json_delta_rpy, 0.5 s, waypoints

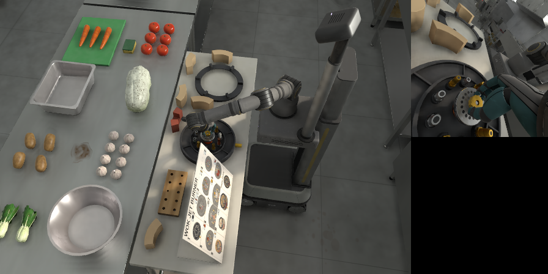R 425 236 87, 5 6 -100, -62 -78 -8, 21, tips 12 22 104, 18 55 105, 3 55 105. Base. Camera 252 1232 1560, 10 -55 -83, -99 -16 -1

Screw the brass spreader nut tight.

{"arm": {"position": {"x": -0.1, "y": -0.3, "z": 0.5}, "rotation": {"roll": 0.0, "pitch": 0.2, "yaw": 15.6}, "grip": 0.29, "thumb": {"thumb_x": 0.0, "thumb_y": -1.2, "thumb_z": 0.1}, "index": {"index_x": 0.0, "index_y": 1.8, "index_z": 0.2}, "middle": {"middle_x": 0.0, "middle_y": 1.7, "middle_z": 0.3}}}
